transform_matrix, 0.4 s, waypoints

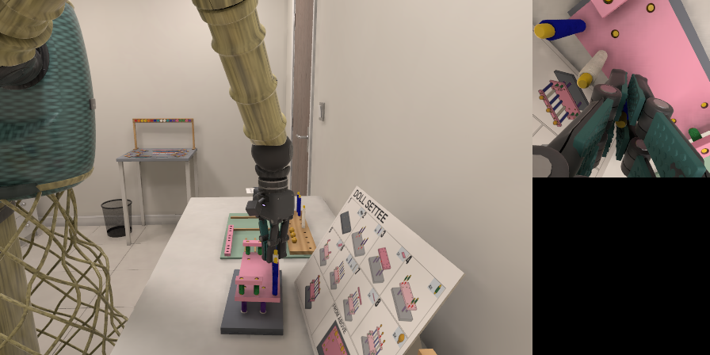R 612 -356 139, 2 -1 -100, -39 92 -2, 4. Base. Camera 412 -1042 493, 25 94 -25, 97 -25 0
matrix: -0.921 -0.388 0.023 0.612 -0.389 0.921 -0.009 -0.356 -0.018 -0.018 -1.000 0.139; gripper: 0.004
base: 0.000 0.000 0.000

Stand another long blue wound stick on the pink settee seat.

matrix: -0.981 0.196 0.002 0.613 0.196 0.981 -0.002 -0.356 -0.003 -0.002 -1.000 0.139; gripper: 0.001
